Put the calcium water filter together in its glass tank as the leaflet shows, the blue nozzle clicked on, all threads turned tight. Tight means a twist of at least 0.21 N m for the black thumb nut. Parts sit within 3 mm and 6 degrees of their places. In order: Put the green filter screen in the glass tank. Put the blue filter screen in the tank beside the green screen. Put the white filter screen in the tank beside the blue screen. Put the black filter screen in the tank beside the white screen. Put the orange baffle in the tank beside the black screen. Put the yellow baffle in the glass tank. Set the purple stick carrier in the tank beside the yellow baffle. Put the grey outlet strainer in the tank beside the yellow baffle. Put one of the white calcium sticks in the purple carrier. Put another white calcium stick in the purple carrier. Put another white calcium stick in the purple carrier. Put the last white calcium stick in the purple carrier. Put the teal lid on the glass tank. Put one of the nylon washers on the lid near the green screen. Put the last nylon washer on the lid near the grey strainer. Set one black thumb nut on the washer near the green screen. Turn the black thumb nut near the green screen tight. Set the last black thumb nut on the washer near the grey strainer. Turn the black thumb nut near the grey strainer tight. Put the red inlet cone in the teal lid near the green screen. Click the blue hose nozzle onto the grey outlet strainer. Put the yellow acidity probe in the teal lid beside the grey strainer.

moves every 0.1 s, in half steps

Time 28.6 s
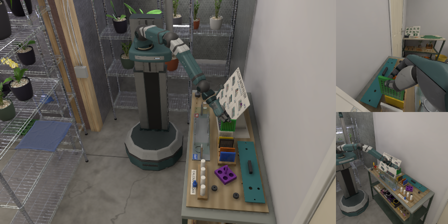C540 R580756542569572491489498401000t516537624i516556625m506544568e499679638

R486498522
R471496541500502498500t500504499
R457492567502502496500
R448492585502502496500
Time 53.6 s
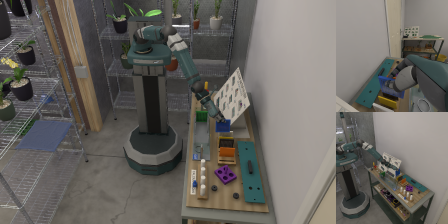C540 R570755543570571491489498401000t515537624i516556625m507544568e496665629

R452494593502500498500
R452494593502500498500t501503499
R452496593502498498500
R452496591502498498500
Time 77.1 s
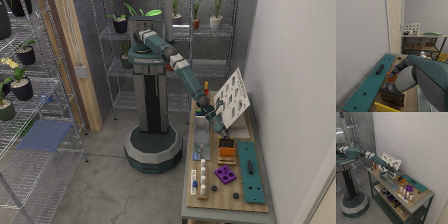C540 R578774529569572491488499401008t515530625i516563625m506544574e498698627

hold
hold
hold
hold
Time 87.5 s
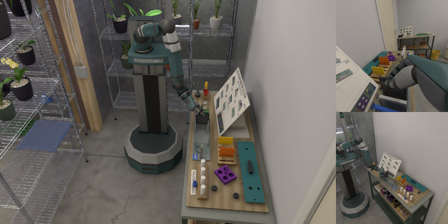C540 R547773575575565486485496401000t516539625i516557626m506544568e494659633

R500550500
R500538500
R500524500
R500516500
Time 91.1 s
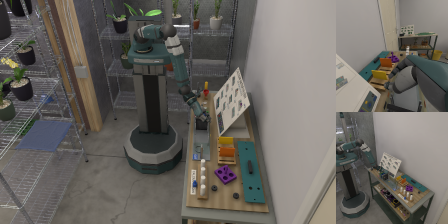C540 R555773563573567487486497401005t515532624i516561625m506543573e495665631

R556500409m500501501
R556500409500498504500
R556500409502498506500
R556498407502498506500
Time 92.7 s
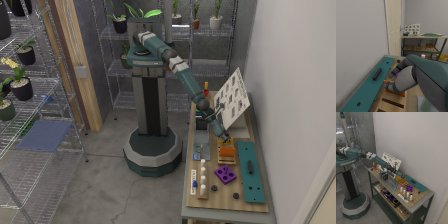C540 R577773517569572490488498401005t515532624i516561625m506544574e497698616

B525500500
hold
hold
hold
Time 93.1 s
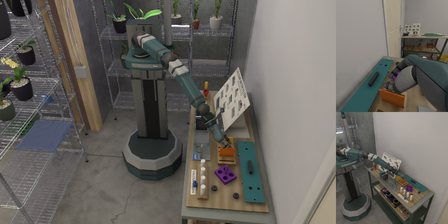C540 R577773511569572490488498401005t515532624i516561625m506544574e496698609

hold
hold
hold
hold
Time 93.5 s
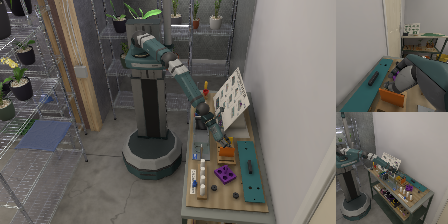C540 R577774511569572490488498401005t515532624i516561625m506544574e496698609

hold
hold
hold
hold
hold
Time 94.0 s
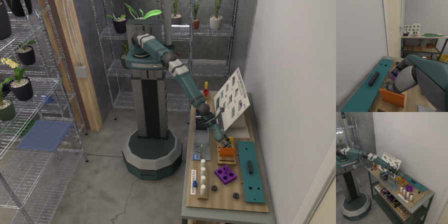C540 R577773511569572490488498401005t515532624i516561625m506544574e496698609

R500516506500496506500
R502532514502494510500
R502536514502494510500
R502530508500496506500
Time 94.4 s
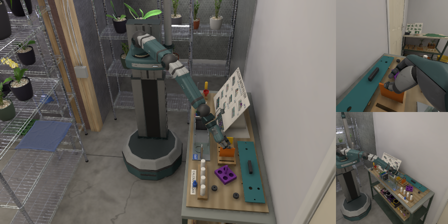C540 R577779513565575493491498400005t515532624i516561625m506544574e497702610

R502524504
R500522502
R500520502
R500518502
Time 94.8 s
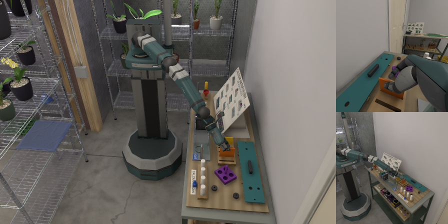C540 R577784514565576493492498400005t515532624i516561625m506544574e497707611

R500508500500500500500
hold
hold
Rt500505500i500496500
R500500500
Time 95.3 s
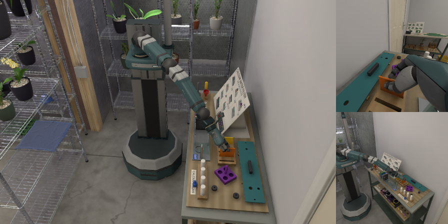C540 R577785514565576493492498400005t515532624i516561625m506544574e496709611

Rt500505500
Rt500505500i500496500
Rt500505500i501496500
Rt500505500
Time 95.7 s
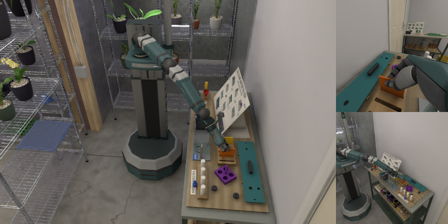C540 R577785514565576493492498400000t515538625i516556626m506544574e496709611

Rt500502499i500498499
Rt500503498i500496498m500500498
Rm500500497
Rt500505499i501495499
Rt500506499m500500497
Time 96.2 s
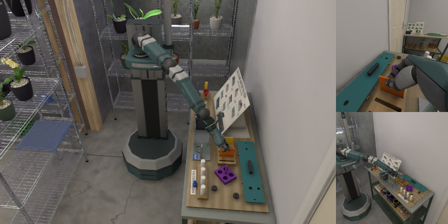C540 R577785514565576493492498400000t515539624i516555625m506544572e496709611

hold
Rm500500497
R500496500
R500478500
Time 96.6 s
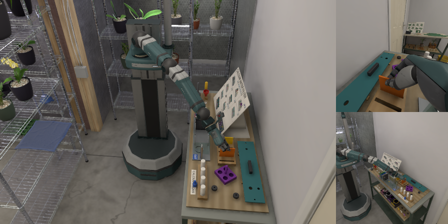C540 R577785514565576493492498400000t515539625i516556626m506544569e496709611

R500458500
R500454500
R498460500
R500462500
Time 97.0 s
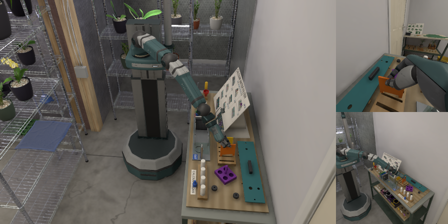C540 R577777514565576493492498400000t515540625i516556626m506544569e497699610

R500454500
R500430504
R494410510
R479414534
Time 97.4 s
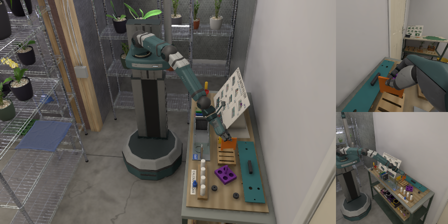C540 R577763515565576493492498400000t515540625i516556626m506544569e497684610

R463436563500500498500
R450466585500502494500
R444492597500502494500t502504499
R442508599500502494500
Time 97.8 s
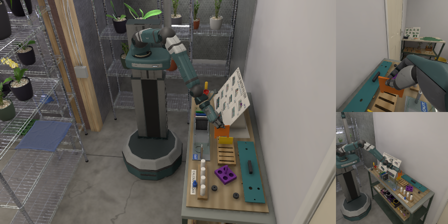C540 R568754528567574492491497400000t515540625i516556626m506544569e493660616

R442510599
R442510601502500496500
R444510601502502494500
R444510601500502494500
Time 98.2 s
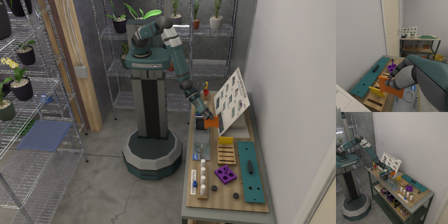C540 R554756550570571491490498401000t516539625i516555626m506544569e490648622

R446510597500500494500
R454508581
R467506561502500496500
R483504534
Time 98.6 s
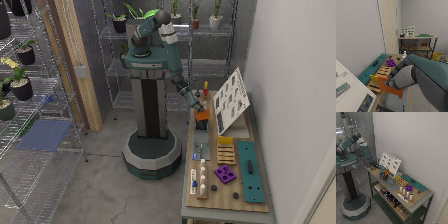C540 R544757567572568491489498401000t516539625i516555626m506544569e488642626

hold
hold
hold
hold
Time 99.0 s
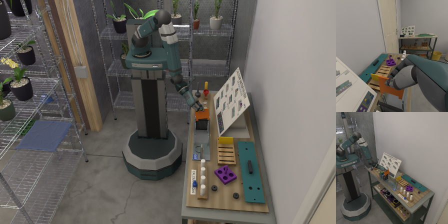C540 R544757568573568491489499401000t516539625i516555626m506544569e488642626

hold
hold
R498502500500502498500
R494506500504504496500
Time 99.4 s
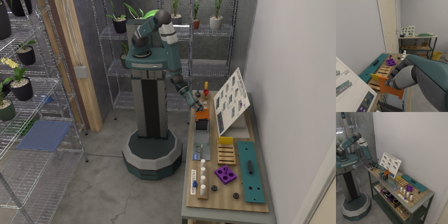C540 R544757568573568491489499401000t516539625i516555626m506544569e488642626

R492508500506506496500
R494510498
R496510500
R494508500
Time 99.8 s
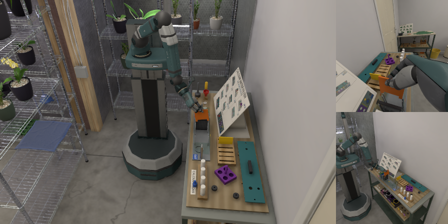C540 R543759568574567491486502401000t516539625i516555626m506544569e488643625

R492506502
hold
R496502500
R500502500
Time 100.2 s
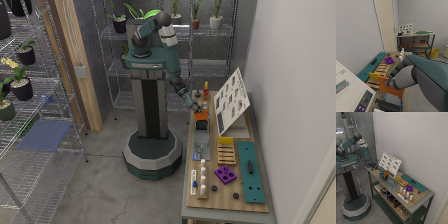C540 R542760568574567490486501401000t516539625i516555626m506544569e488644625

R502504500
R502506500
R500510500
R500512500
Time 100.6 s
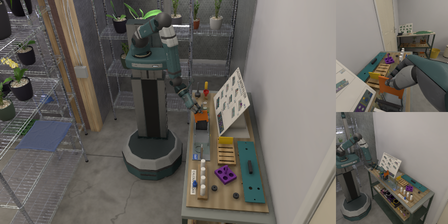C540 R542761568574567491486501401000t516539625i516555626m506544569e489645624

R502512498
R504510498
R504510498
R506510500502500498500
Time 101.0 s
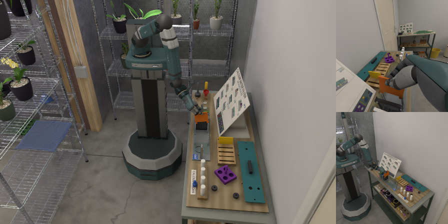C540 R543764568574567491486501401000t516539625i516555626m506544569e490647623

R506510500
R506508498
R504504498
R502502500
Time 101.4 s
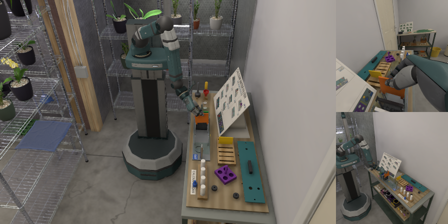C540 R544766568574566491486502401000t516539625i516555626m506544569e491649622

hold
R500500500
hold
R502506502
R508514504502500500500
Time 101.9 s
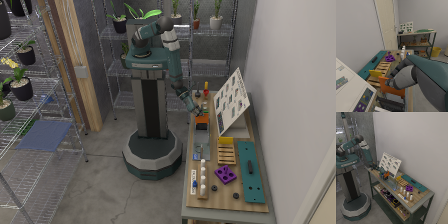C540 R545767568574566491486503401000t516539625i516555626m506544569e491649622

R508518504
R506520504502500500500
R504530502
R502544502
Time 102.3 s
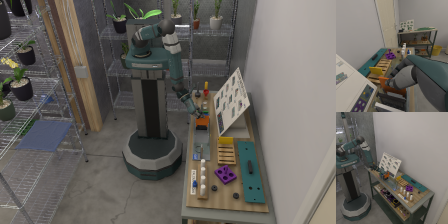C540 R546772569575566493487504401000t516539625i516555626m506544569e493653621

R500550500
R500546500
R498534500
R498522500
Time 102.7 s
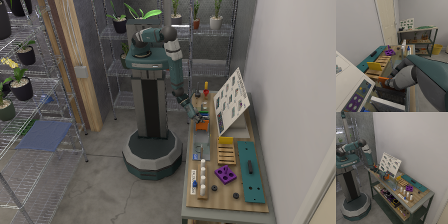C540 R546781569575566493487504401000t516539625i516555626m506544569e496661618

R500516500
R500514500
R500510500t500502499i500498499
Rt500499500i500501500
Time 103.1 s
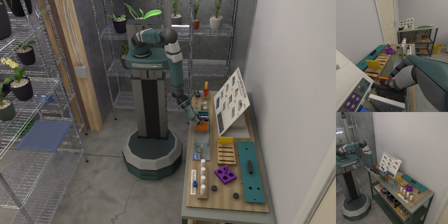C540 R546784569575566493487504401000t515539625i516556626m506544569e496664617

Rt500497500i500503500
Rt500496500i500504500
hold
Rt500497500i499501500m500500501
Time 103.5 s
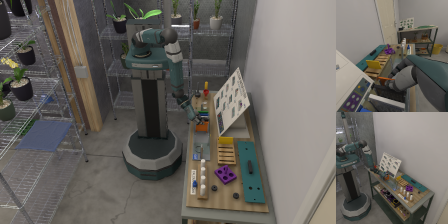C540 R546783569575566493487504401000t516536624i516559626m506544569e496664617

R500500500t500497500
Rt500497500
Rt500496500
R498500500t500496501
hold
Rt499496501
R500500500t499496501
hold
Rt499496501
hold
Rt499496501
R500492500
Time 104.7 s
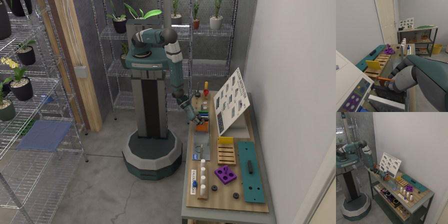C540 R546783568575566493487504401002t516535624i516559626m506544569e496664617

R500478500
R498470500
R498468500t500501500m500500502
R500470498t500503499
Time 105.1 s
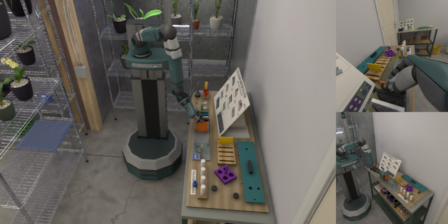C540 R546777568574566492486504401005t515532625i516559626m507544570e495659618

R506470494t500501499i500502500m500500502
R512480484m500500502
R523490472498500498500i500502500m500500502
R537500453
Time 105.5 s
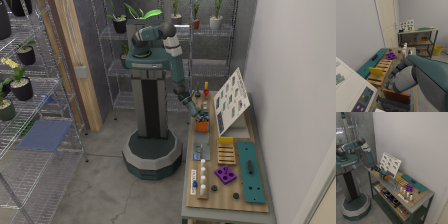C540 R548774565575566492486503401005t515532624i516560626m507544573e494657619

R549506433498500500500m500500502
R560508421496500500500
R560508417
R560508417496500498500
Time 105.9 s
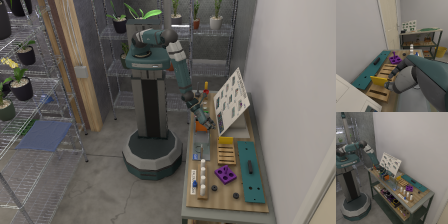C540 R562776548575565491487502401005t515532624i516561626m507544574e497665616

R560508415496500498500
R560508417496500500500
R560506417496500500500
R550506429496500500500
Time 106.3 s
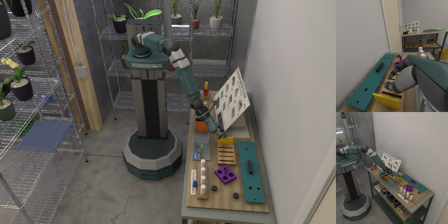C540 R575777531576565490488500401005t515532624i516561626m507544574e499680613

R535504445496500498500
R519502466
R506500484
hold
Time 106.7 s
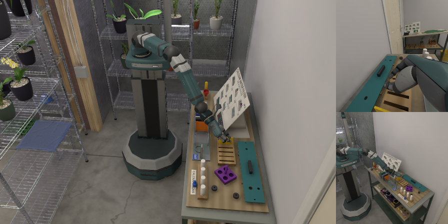C540 R579778526576564489488498401005t515532624i516561626m507544574e500689612

hold
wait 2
B498500500
B488500500
B476500500
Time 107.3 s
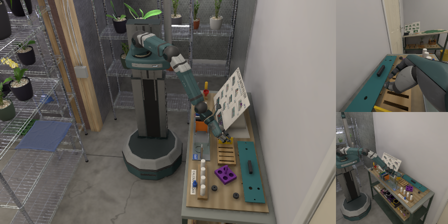C540 R579778526576564489487498401005t515532624i516561626m507544574e500689614

R500496506 B469500500
B474500500
hold
hold
